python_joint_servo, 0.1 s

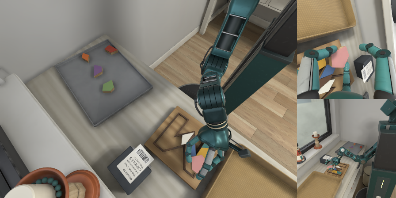R joints -98 32 93 35 -98 59, -69 577 115, -12 73 -67, 81 46 36, 64, tips 0 -37 152, 40 23 153, -33 19 153. Torso joints 611. Base. Camera 48 712 677, 26 -40 -88, -84 -55 0
arm.servo_j([-1.719, 0.557, 1.622, 0.606, -1.706, 1.025])
arm.gripper.move(0.064)
arm.move_thumb(0.000, -0.037, 0.152)
arm.move_index(0.040, 0.023, 0.153)
arm.move_middle(-0.033, 0.019, 0.153)
torso.move(0.611)
base.move(0.000, 0.000, 0.000)

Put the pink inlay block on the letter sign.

arm.servo_j([-1.723, 0.540, 1.584, 0.593, -1.660, 1.003])
arm.gripper.move(0.049)
arm.move_thumb(0.000, -0.033, 0.151)
arm.move_middle(-0.027, 0.016, 0.152)
